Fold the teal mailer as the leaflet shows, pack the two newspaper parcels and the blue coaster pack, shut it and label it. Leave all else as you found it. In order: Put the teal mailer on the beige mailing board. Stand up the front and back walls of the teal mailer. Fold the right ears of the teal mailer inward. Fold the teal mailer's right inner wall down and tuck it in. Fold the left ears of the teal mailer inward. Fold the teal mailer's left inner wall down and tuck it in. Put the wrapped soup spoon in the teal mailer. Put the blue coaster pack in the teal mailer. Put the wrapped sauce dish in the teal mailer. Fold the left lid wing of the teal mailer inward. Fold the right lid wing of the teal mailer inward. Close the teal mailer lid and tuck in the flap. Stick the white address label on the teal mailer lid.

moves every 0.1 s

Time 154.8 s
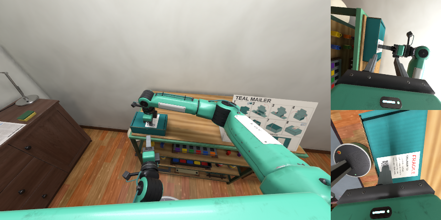C545 R477646358500600501512499599000e565591331 L479629320485520597503402521051e452650186

hold
L500500499
hold
hold
R503482497499500500540
R510461495499500500540
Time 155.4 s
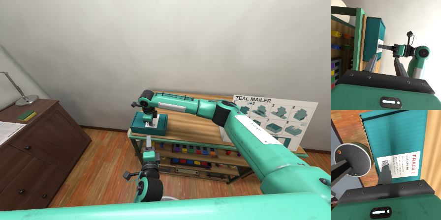C545 R478644358500600500512500599006e566590331 L479629320485520597503402521051e453650186

R525454489500500500540e529478504
R540463482500500500532
R549468480
R549470480
R548470480500500499500
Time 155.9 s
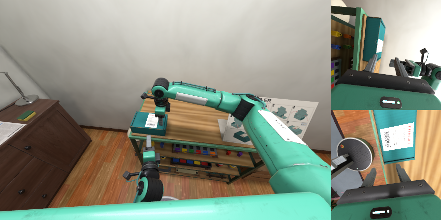C545 R498624350499600500512500599060e587581330 L479629320485520597503402521051e452650186

R545472481
R528482487
R510494494
hold
R498500500
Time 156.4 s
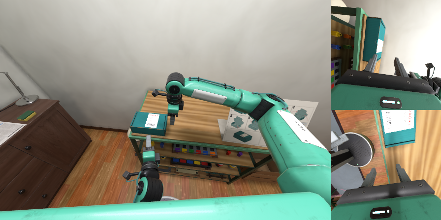C545 R510617345500600500512500599060e598578327 L479629320485520597503402521051e452650186

hold
hold
R500499498
R501499498
hold
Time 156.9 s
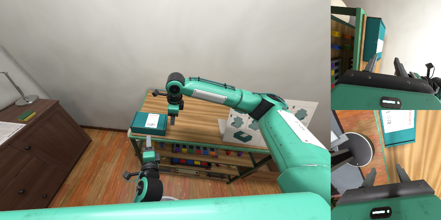C545 R511616345500600500512500599060e599578327 L479629320485520597503402521051e452650186

hold
hold
hold
hold
hold
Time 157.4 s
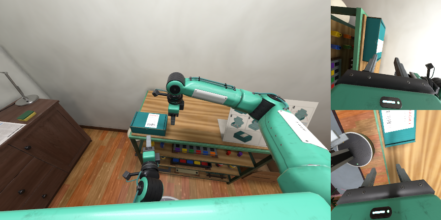C545 R511616345500600500512500599060e599578326 L479629320485520597503402521051e452650186

hold
R499499499
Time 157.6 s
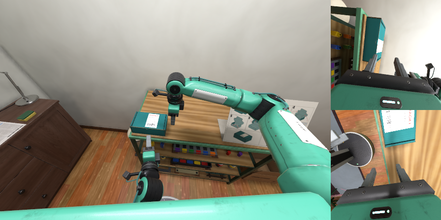C545 R511616345500600500512500599060e599578326 L479629320485520597503402521051e452650186

done
